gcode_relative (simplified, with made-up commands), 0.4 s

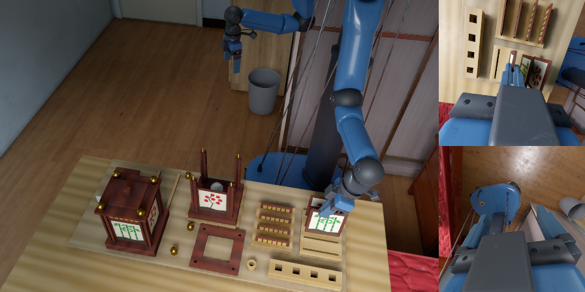R 310 -225 983, 0 0 -100, 0 -100 0, 94. L 306 562 948, 30 -17 -94, -50 -86 -1, 4. Base. Camera 829 1082 1940, -23 -65 -72, -94 33 0

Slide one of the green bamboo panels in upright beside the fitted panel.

T2 G91 G1 X43.7 Y-36.5 Z70.0 A-0.3 B0.1 C11.9 S0.0
